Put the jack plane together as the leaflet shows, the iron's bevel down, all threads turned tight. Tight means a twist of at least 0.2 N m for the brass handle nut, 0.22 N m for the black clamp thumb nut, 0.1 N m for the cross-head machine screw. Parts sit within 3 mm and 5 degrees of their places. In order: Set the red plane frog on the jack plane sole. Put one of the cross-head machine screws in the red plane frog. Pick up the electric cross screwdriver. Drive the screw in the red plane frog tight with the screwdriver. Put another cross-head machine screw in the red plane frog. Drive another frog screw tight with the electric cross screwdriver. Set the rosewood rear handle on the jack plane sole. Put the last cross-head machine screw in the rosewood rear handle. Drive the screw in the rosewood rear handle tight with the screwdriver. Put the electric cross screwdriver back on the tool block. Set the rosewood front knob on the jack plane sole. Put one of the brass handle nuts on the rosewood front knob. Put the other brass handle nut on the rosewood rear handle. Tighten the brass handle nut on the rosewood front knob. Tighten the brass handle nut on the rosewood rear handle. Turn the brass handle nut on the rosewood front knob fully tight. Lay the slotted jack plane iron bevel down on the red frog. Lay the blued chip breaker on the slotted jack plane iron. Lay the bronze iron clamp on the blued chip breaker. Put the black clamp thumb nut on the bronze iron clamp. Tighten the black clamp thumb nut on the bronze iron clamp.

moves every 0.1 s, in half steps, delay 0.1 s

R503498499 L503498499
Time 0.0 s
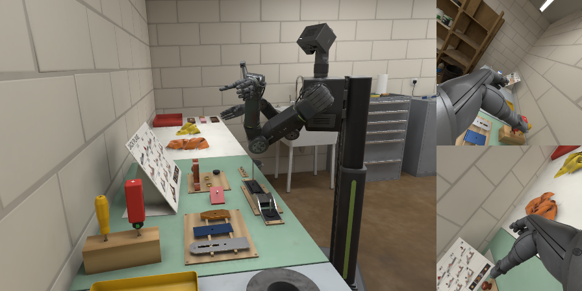C516 R512567646436518426430524567081t513490603i518589604m503590605r489590602l476588586e610604684 L509523487416514448448505585081t513510603i518411604m503410605r489410602l476412586e541586562

R503494499 L503496499
R503486499e498488499 L503486499e500488500
R503472499e500474500 L503474499e502476501
R501458498e500458500 L503458499e502460501
R503444499e497448501 L503444499e497446501
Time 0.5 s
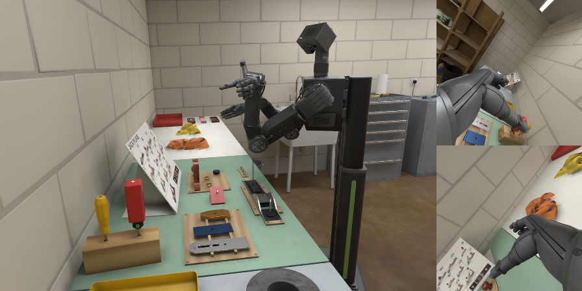C516 R512565646436518426430524567081t513490603i518589604m503590605r489590602l476588586e610601684 L509520487416514448448505585081t513510603i518411604m503410605r489410602l476412586e541583562

R503434499e492442502 L503434499e493436500
R503434499e493442500 L503434499e496438499
R501436498e494440501 L503436499e496438499
R501440498e497442501 L503440499e498442499
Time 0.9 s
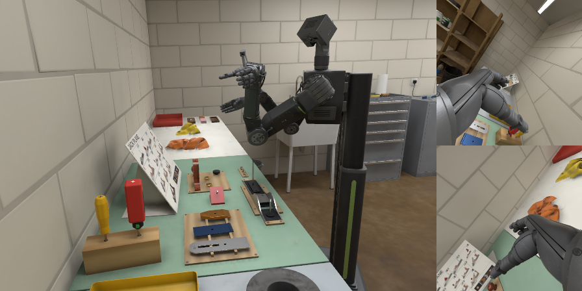C516 R512555646436518426430524567081t513490603i518589604m503590605r489590602l476588586e609592684 L509510487416514448448505585081t513510603i518411604m503410605r489410602l476412586e540573562

R503442499e500444500 L504442498e500444500
R503444499e500444500 L504444498e502446501
R503442499e500444500 L504444498e502444501
R503442499e500442500 L503442499e502444501
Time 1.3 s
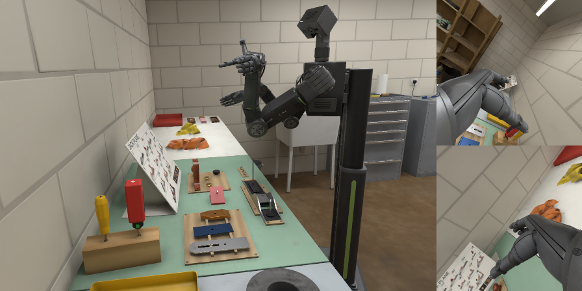C516 R512546646436518426430524567081t513490603i518589604m503590605r489590602l476588586e609583684 L509501487416514448448505585081t513510603i518411604m503410605r489410602l476412586e540564562

R503440499e497442501 L503440499e500442500
R503442499e498444499 L503440499e500444500
R503444499e500444500 L503444499e502446501
R503444499e500444500 L503444499e502446501
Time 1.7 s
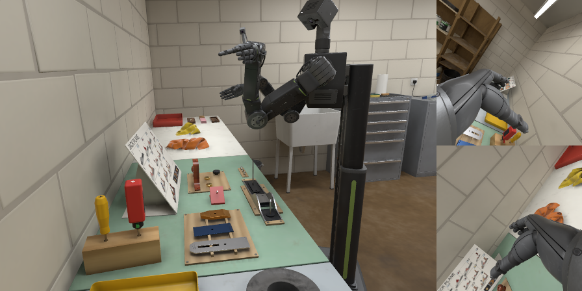C516 R512537646436518426430524567081t513490603i518589604m503590605r489590602l476588586e609574684 L509492487416514448448505585081t513510603i518411604m503410605r489410602l476412586e540554562

R503444499e500444500 L503446499e503446502
R503446499e501444498 L503446499e502448501
R503452499e504446498 L503452499e506452502
R501462498e507454497 L503462499e509462501
